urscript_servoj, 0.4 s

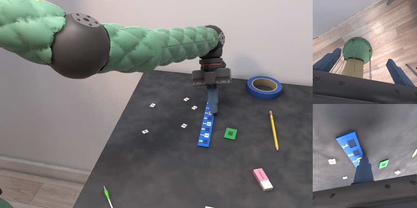R joints 58 40 -75 59 51 -97 -16, 858 -545 783, -27 -46 -85, 63 -75 21, 0. L joints 140 -7 -143 136 109 -19 103, 443 -35 1064, 0 0 -100, 0 -100 0, 110. Torso joints 804. Camera 254 -1096 1390, 47 66 -59, 81 -59 -2
servoj([1.0115, 0.7013, -1.3057, 1.0367, 0.8933, -1.6931, -0.2815]) # right
rq_move(255) # right
servoj([2.4408, -0.1271, -2.4917, 2.3739, 1.9068, -0.3398, 1.8052]) # left
rq_move(0) # left
set_torso([0.804])

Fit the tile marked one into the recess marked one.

servoj([1.0108, 0.6829, -1.2557, 0.9650, 1.0128, -1.7365, -0.4187]) # right
rq_move(204) # right
